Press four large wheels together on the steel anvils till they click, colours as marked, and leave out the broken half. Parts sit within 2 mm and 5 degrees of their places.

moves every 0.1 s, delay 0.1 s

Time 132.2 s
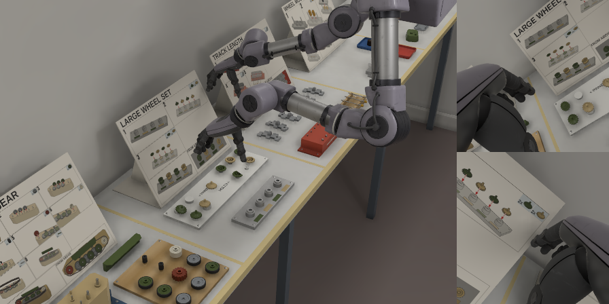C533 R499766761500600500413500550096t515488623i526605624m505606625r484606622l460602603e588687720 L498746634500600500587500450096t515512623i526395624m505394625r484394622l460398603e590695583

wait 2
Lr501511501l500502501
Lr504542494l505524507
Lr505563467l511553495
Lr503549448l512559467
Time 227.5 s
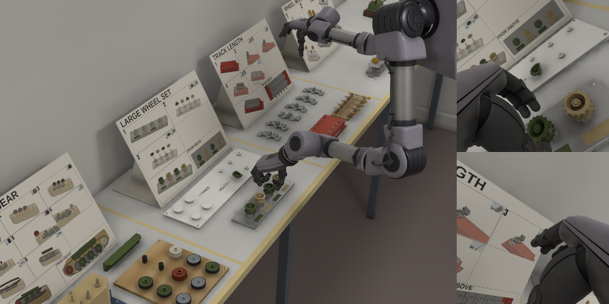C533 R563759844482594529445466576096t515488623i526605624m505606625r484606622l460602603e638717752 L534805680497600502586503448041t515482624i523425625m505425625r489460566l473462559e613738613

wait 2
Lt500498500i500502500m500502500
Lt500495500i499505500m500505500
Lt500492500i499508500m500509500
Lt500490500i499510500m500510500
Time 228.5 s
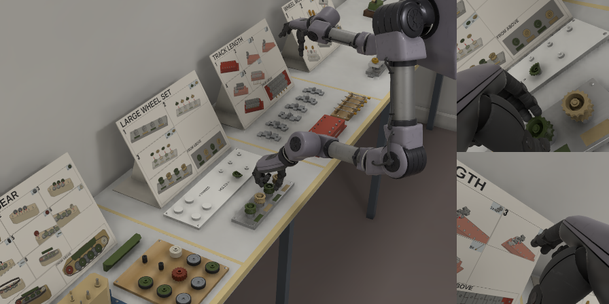C533 R563759844482594529445466576096t515488623i526605624m505606625r484606622l460602603e638717752 L534806681497600502586504448029t515477625i522433626m505431626r489460566l473462559e614738613

Lt501489498i500505499m500506498
L500499500t501490498r500500497l500500498
L499498500r500500497l500500498
L499497500l500500498
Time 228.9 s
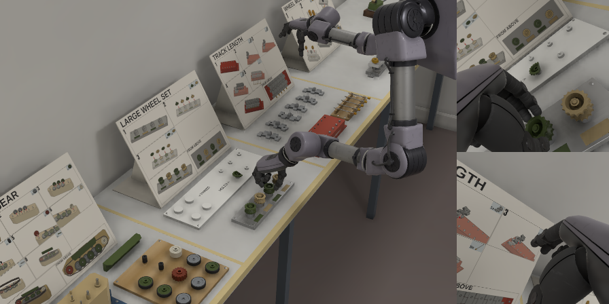C533 R563759844482594529445466576096t515488623i526605624m505606625r484606622l460602603e638717752 L534806680497600502586504448028t515475624i522433625m505432625r489460563l473462556e614738613

L500497500r500500497l500500498
hold
Lr500499497l500499498
hold
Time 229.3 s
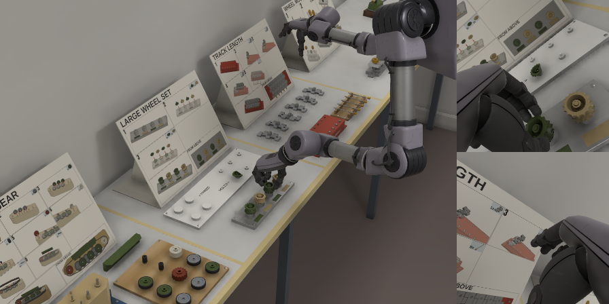C533 R563759844482594529445466576096t515488623i526605624m505606625r484606622l460602603e638717752 L534805680497600502586504448028t515476624i522433625m505432625r489460559l473462554e614738613

hold
Lr500499499l500499499
hold
hold
Lt500490498r500499499l500499499
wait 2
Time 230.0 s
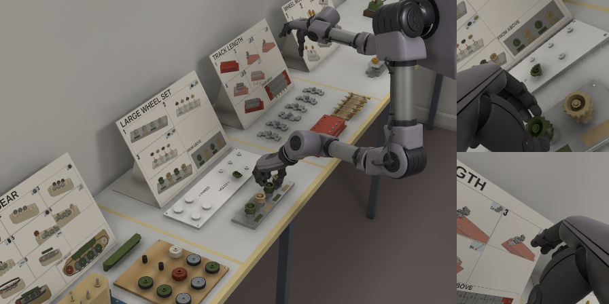C533 R563759844482594529445466576096t515488623i526605624m505606625r484606622l460602603e638717752 L534805680497600502586504448028t515476624i522433625m505432625r488458556l472460551e614738613

L500502500500503500500
L500503501500505500500
L500503500500504500500
L500502500500502500500
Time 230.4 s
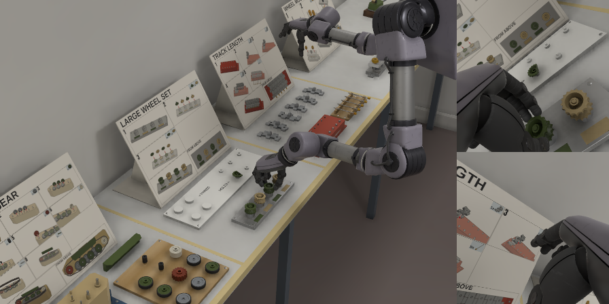C533 R563759844482594529445466576096t515488623i526605624m505606625r484606622l460602603e638717752 L534805681497600502584504445028t515476624i522434625m505432625r488457556l472460551e613737612

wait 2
Lt501493499i500503500m500504499
Lt500497500i500501500m500501500
Lt500501500i500499500m500499500
hold
Lt500501500i500499500m500499500
Li500499500m500499500
Lt500503500i500497500m500497500
Lt500505500i501493500m500495500r500501503l500501502
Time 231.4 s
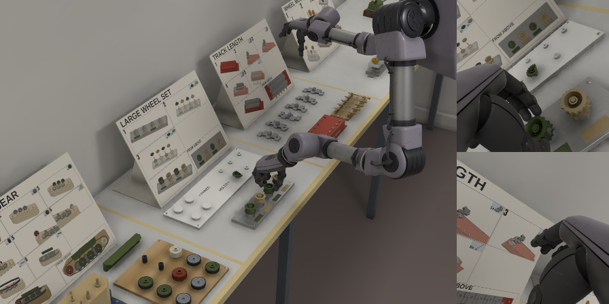C533 R563759844482594529445466576096t515488623i526605624m505606625r484606622l460602603e638717752 L534806680497600502583504444031t515477624i522432626m505430626r488457556l472460551e613737612

Lt500504500r500502506l500501504
Lt500502500r500503506l500501504
Lr500501506l500501505
Lr500500504l500501504
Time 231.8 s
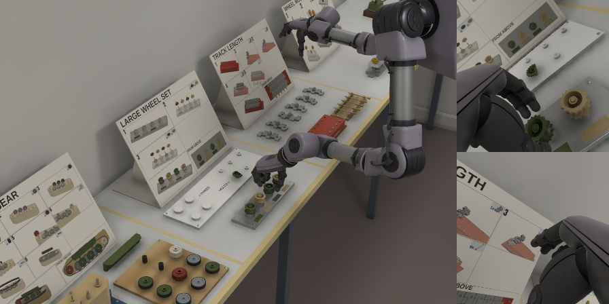C533 R563759844482594529445466576096t515488623i526605624m505606625r484606622l460602603e638717752 L534806680497600502583504444041t514482624i523425626m505425626r489460561l473461554e613737612

Lr500500503l500501503
L500495500l500501502
L499490498r500500501
L494488489500499500500
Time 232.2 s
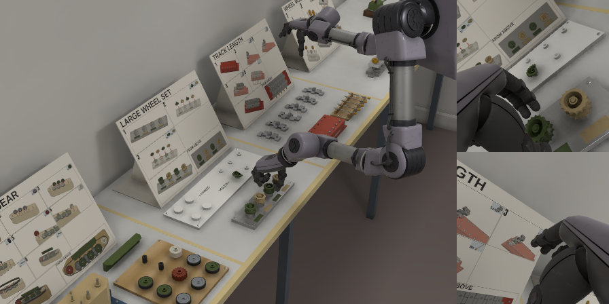C533 R563759844482594529445466576096t515488623i526605624m505606625r484606622l460602603e638717752 L534806681497600502583504444042t514482624i523425626m505425626r489460565l473462559e613737612

L488489480500498500500
L485493475500498500500
L485500474500498500500
L488507480500498500500
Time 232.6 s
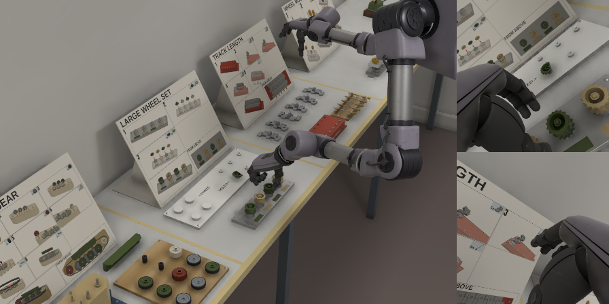C533 R563759844482594529445466576096t515488623i526605624m505606625r484606622l460602603e638717752 L530801674497600502584504445042t514482624i523425626m505425626r489460566l473463559e607733603

L493512487500498500500
L497511495500498500500
L499508499
hold
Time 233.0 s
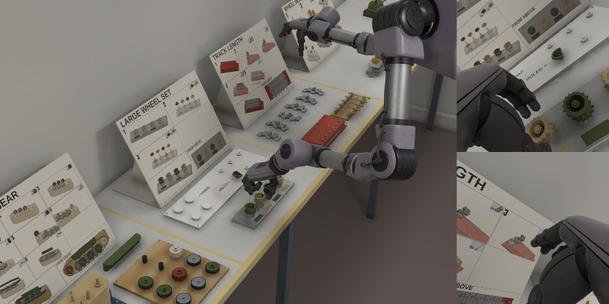C533 R563759844482594529445466576096t515488623i526605624m505606625r484606622l460602603e638717752 L526804668497600502585503448042t514482624i523425626m505425626r489460566l473463559e603731600

hold
hold
Lt501496500i500504500m500504500
Lt501493500i499508500m500508500
Lt500490500i499510500m500510500
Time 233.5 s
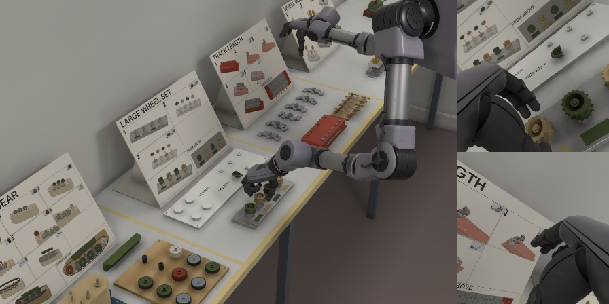C533 R563759844482594529445466576096t515488623i526605624m505606625r484606622l460602603e638717752 L526806668497600502585503448042t514482624i523425626m505425626r489460566l473463559e604731601

Lt500490500i499506500m500506500
Lt500501500i499506500m500501499
Lt501494498i500503499m500504498
L500501500t501488497i500505498m500507497r500500497l500500498
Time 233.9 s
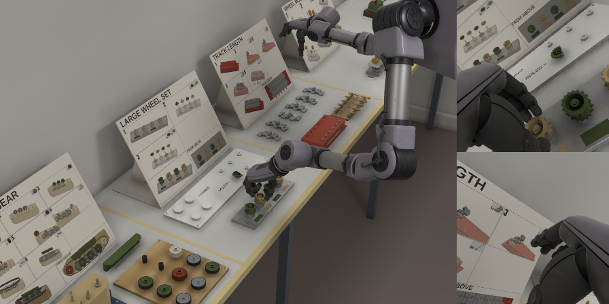C533 R563759844482594529445466576096t515488623i526605624m505606625r484606622l460602603e638717752 L526806668497600502585503448029t515476625i522433626m505432627r489460566l473463559e604731600

Lt501485497i500505498m500507498
L500500500t501489497i500504498m500506498r500500497l500500497
L500499500i500504499r500500497
L500498500i500505499l500500498
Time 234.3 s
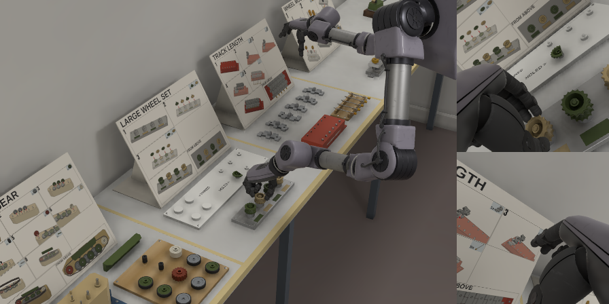C533 R563759844482594529445466576096t515488623i526605624m505606625r484606622l460602603e638717752 L526806668497600502585503448027t515476624i522434625m505432626r489460563l473463557e604731601

L500497500r500500497l500500498
hold
Lt500489498m500507498r500499497l500499498
Lt500488498l500499498
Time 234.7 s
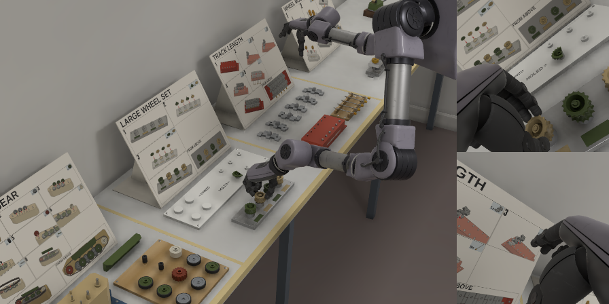C533 R563759844482594529445466576096t515488623i526605624m505606625r484606622l460602603e638717752 L526805668497600502585504448027t515476624i522434625m505432626r489460559l473463555e603731600

Lr500499498l500499498
Lr500499498l500499498
Lt501487497
Li500506499r500499499l500499499
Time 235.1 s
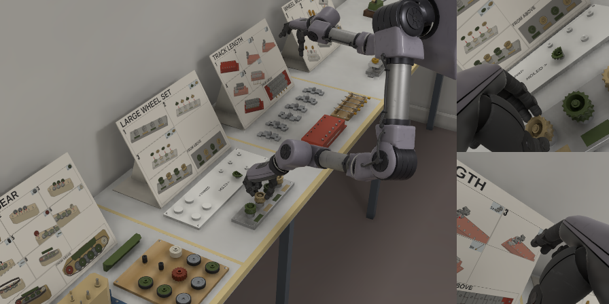C533 R563759844482594529445466576096t515488623i526605624m505606625r484606622l460602603e638717752 L526805668497600502585503448027t515476624i522434625m505432626r488459557l473461552e603731600

L500501500500501500500r500499500l500499499
L500502500500502500500t501486497m500508497r500499500
L500502500
Li500506498
